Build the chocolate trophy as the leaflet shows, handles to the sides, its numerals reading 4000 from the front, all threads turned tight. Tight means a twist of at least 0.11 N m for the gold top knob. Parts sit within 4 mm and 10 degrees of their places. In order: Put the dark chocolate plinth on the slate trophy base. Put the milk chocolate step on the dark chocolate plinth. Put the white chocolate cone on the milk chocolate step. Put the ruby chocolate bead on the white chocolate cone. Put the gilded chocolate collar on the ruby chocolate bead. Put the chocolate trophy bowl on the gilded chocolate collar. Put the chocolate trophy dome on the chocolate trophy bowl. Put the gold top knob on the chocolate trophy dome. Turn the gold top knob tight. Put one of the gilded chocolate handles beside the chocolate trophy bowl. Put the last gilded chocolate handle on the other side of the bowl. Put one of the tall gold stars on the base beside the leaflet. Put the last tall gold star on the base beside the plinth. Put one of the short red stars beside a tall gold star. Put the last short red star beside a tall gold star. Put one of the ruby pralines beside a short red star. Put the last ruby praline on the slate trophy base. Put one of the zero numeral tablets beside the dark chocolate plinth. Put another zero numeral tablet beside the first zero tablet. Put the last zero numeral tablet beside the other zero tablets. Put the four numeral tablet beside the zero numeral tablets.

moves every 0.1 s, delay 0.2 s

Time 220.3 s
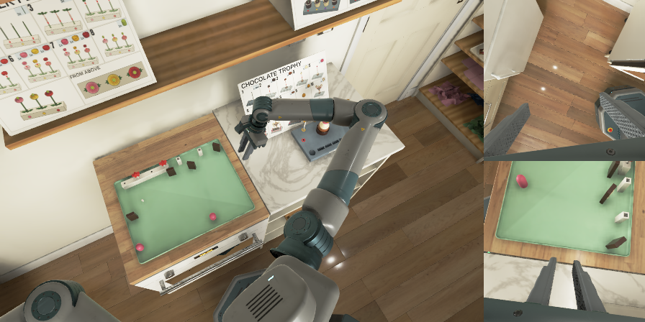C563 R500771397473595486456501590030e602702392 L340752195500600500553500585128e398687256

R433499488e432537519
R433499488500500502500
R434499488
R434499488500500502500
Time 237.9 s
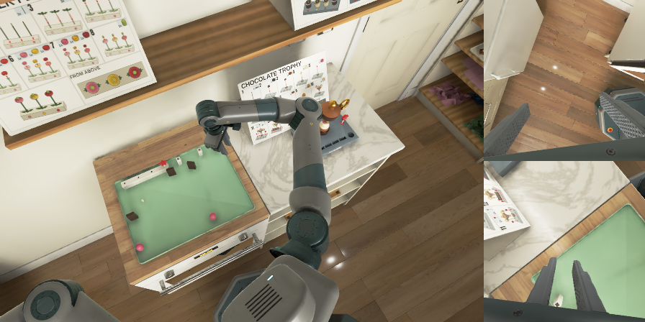C563 R485761399517598507469512406030e556713405 L340752195500600500553500585128e398687257

R452506496498479494500e444479495
R452506496498479494500e443478492 Le499499499
R453507496497479494500e443478488 Le499500499
R453507496497478493500e443478485
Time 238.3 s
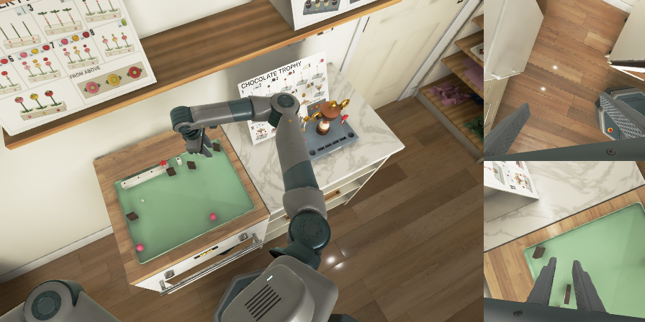C563 R468764398523597510496511401030e537707405 L340752195500600500553500585128e398687257

R451506496497478493500e439476480
R447507496497480494500e435479475
R443507495497481494500e433490470
R441508495498485496500e434501467
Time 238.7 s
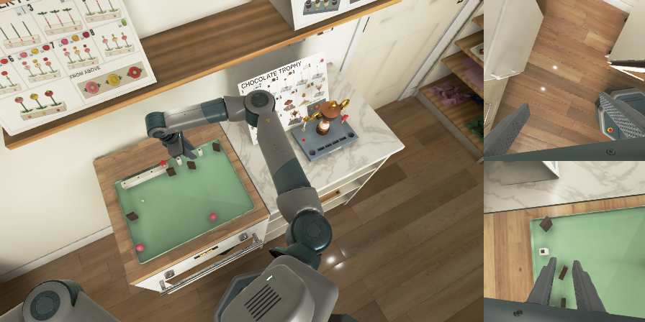C563 R451767397529595513523506403030e516699401 L340752195500600500553500585128e398686257

R442508495499489497500e437508464
R450508495499494499500e447508466
R461506496500497500500e456508470
R476504497e473508480
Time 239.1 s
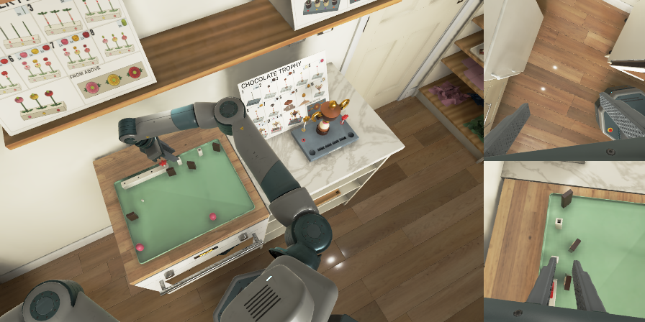C563 R430770396533593515542500409030e493696390 L340752195500600500553500585128e398687257

R489502498e486507489
Re494503495
hold
hold
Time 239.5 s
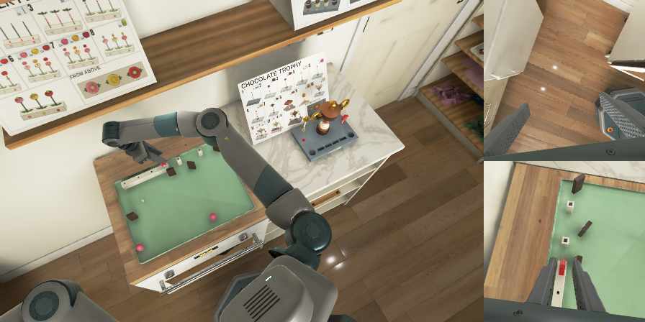C563 R419772395533593516544499410030e483698383 L340752195500600500553500585128e398686257

R500508499
R500517499
R500525499
R500527499
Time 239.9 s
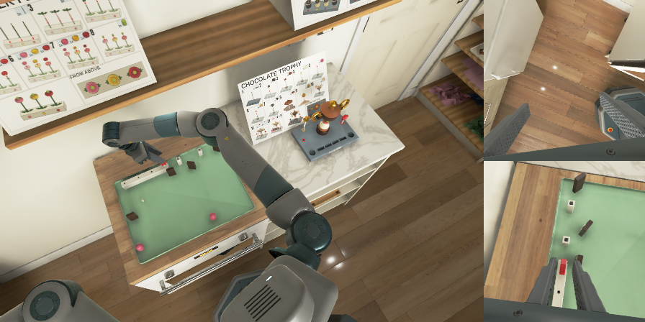C563 R419772396532593516544500410030e482698383 L340752195500600500553500585128e398686257

R501524499
R501519499
R501512499
hold
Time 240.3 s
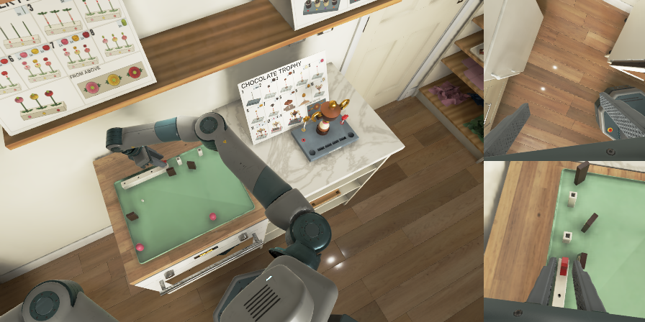C563 R419782396533593516544500410030e481704382 L340752195500600500553500585128e398686257

hold
R501499499500500501493
hold
hold
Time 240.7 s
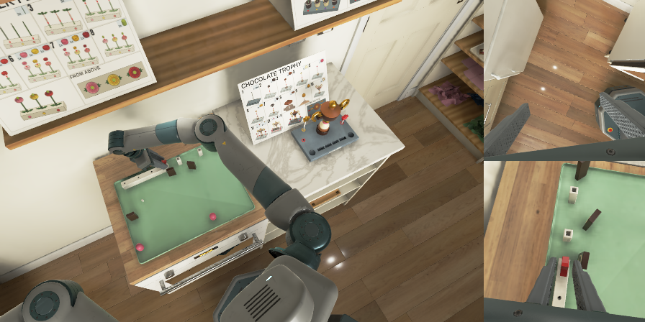C563 R419785395532593516544500410030e481705382 L340752195500600500553500585128e398686257

R501499500500500500493
hold
R502499500500500500494
R502499499
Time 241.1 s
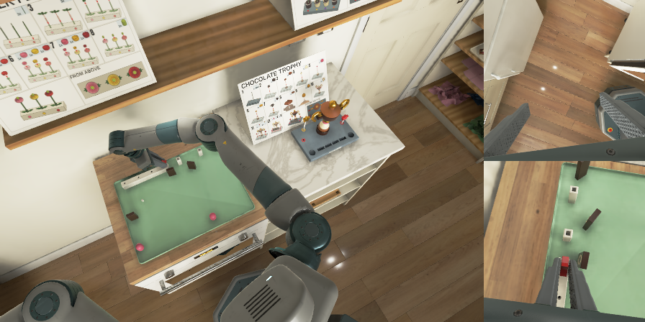C563 R419785395532593516544500410016e481705382 L340752195500600500553500585128e398686257

R502499499500500500496
hold
R501499499500500500496
hold
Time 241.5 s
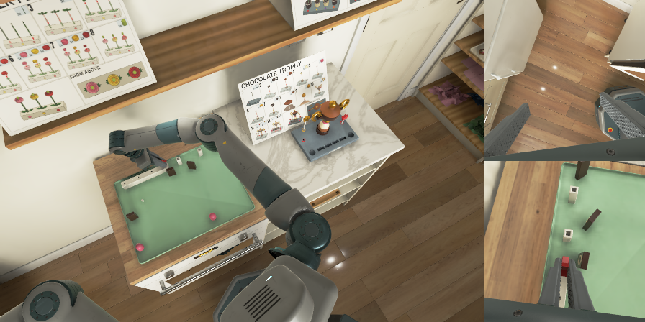C563 R419785395532593516544500410011e481705382 L340752195500600500553500585128e398686257

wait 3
R502499500
hold
hold
R502492500
R502484500
R502475500
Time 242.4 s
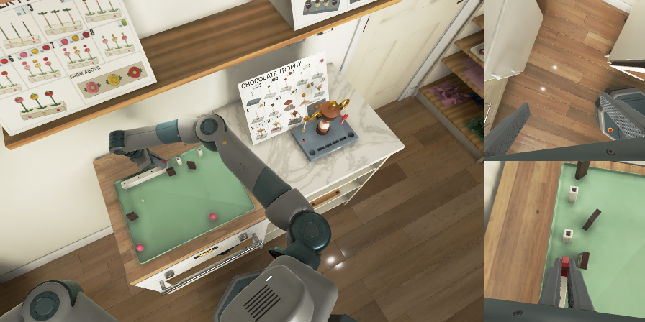C563 R419785395532593516544500410011e482705382 L340752195500600500553500585128e398686257

R504469500
R513465502
R525463504
R540468506
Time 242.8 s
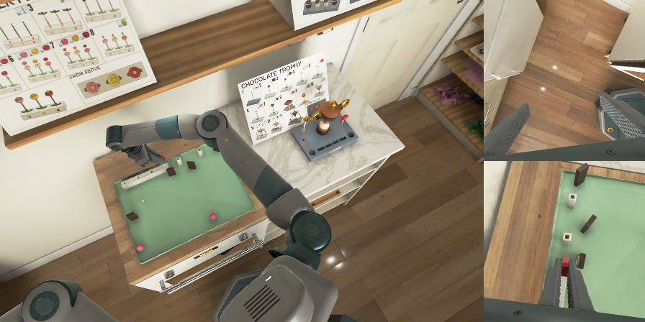C563 R419777396531594516544500410011e483701383 L340752195500600500553500585128e398686257

R553476508
R562485509e552481528
R565491509e555483526
R566495509e555488523
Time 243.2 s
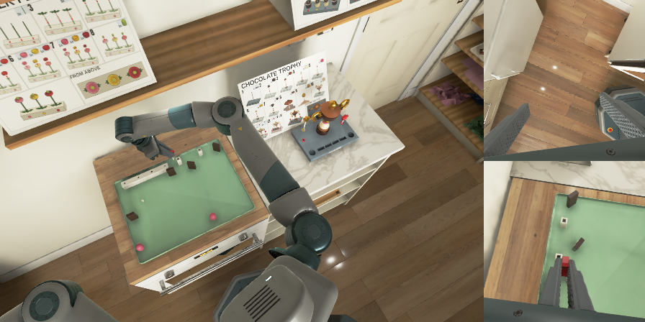C563 R433766398531594517545501410011e495695391 L340752195500600500553500585128e398686257

R566497509
R566497509
R565497510
R565498511
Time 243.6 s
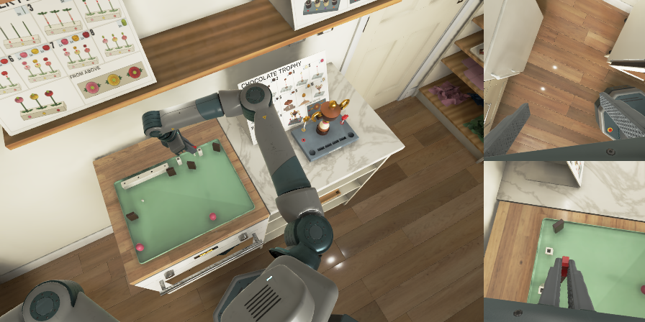C563 R456765401531594517545501410011e516689400 L340752195500600500553500585128e398687256

R565500512
R565502513
R564505514
R563507515e560509500
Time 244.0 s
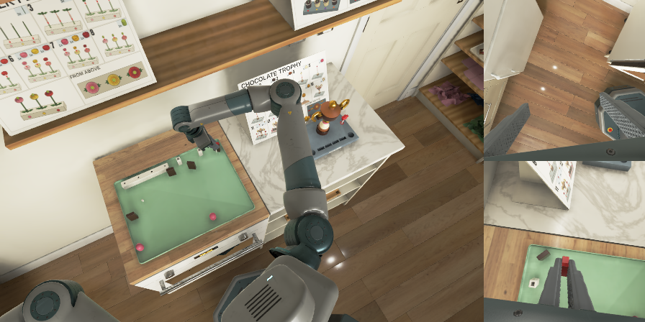C563 R479764405531594516544501410011e539691405 L340752195500600500553500585128e398687256

R563507515
R562507516500501500500
R563507515
R563508515
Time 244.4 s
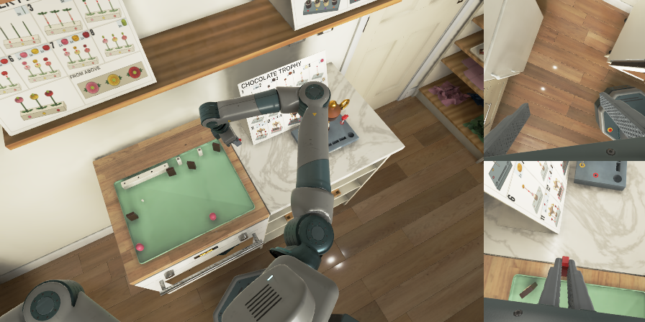C563 R501767411531594516544500410011e562694405 L340752195500600500553500585128e398687256

R563507515
R562507514
R562507514
R562507515
